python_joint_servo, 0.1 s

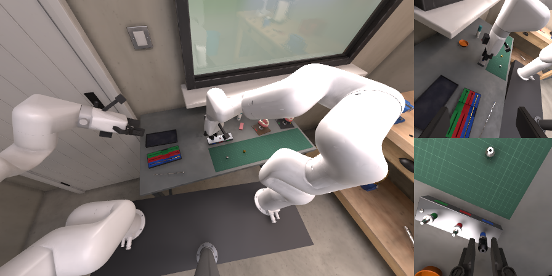R joints -41 -5 72 136 7 46 175, 421 -112 70, 0 0 -100, -51 86 0, 23. L joints 3 -40 -12 148 46 74 -74, 362 211 260, 12 -78 -62, -83 -42 36, 89. Camera -30 -11 694, 57 -8 -82, -15 -99 0
right.servo_j([-0.719, -0.089, 1.256, 2.368, 0.118, 0.799, 3.061])
right.gripper.move(0.023)
left.servo_j([0.061, -0.695, -0.216, 2.586, 0.801, 1.300, -1.297])
left.gripper.move(0.089)

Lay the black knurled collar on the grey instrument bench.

right.servo_j([-0.931, -0.211, 1.459, 2.363, 0.279, 0.823, 3.081])
left.servo_j([0.061, -0.695, -0.217, 2.586, 0.801, 1.300, -1.297])
